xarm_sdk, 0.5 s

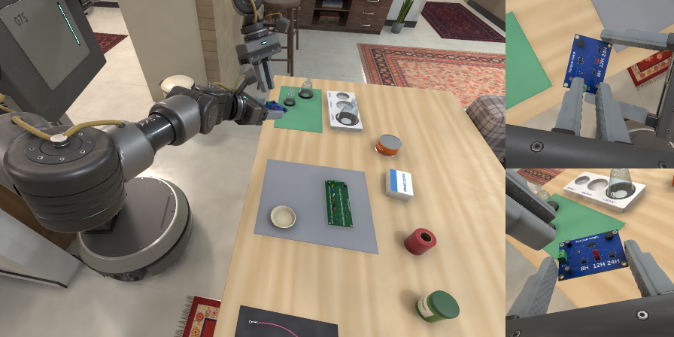R 668 -62 139, 72 55 -43, 61 -79 0, 69. L 661 -28 186, 27 -32 -91, -77 -64 0, 14. Camera 608 -630 536, 2 65 -76, 100 -2 1
right.set_servo_cartesian([668.4, -61.8, 138.5, 179.4, -64.8, 38.2])
right.set_gripper_position(532)
left.set_servo_cartesian([661.4, -27.9, 186.4, 179.7, -24.7, -50.0])
left.set_gripper_position(111)

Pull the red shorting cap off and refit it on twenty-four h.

right.set_servo_cartesian([665.4, -52.5, 143.2, 180.6, -64.9, 39.5])
right.set_gripper_position(459)
left.set_servo_cartesian([671.5, -43.8, 171.4, 179.9, -24.9, -50.0])
